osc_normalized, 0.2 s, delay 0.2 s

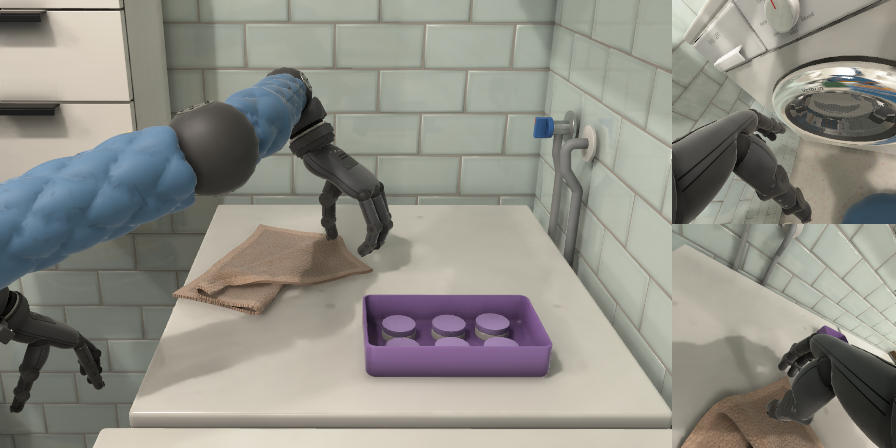R 712 -252 893, -2 4 -100, 32 -95 -5, 46, tips 17 15 124, 26 78 124, 6 78 125, -15 78 121. L 364 18 665, -11 0 -99, -99 0 11, 96, tips 17 13 122, 29 -106 123, 6 -107 125, -18 -107 121. Camera 21 -908 1298, 66 65 -38, 71 -71 0

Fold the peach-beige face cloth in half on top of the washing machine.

[-0.006, -0.002, -0.069, 0.000, 0.000, 0.000, 0.04, 0.000, 0.000, 0.000, 0.000, 0.000, 0.000, 0.000, 0.000, 0.000, 0.000, 0.000, 0.000, 0.000, 0.000, 0.000, 0.000, 0.000, 0.000, -1.00, 0.000, 0.000, 0.000, 0.000, 0.000, 0.000, 0.000, 0.000, 0.000, 0.000, 0.000, 0.000]
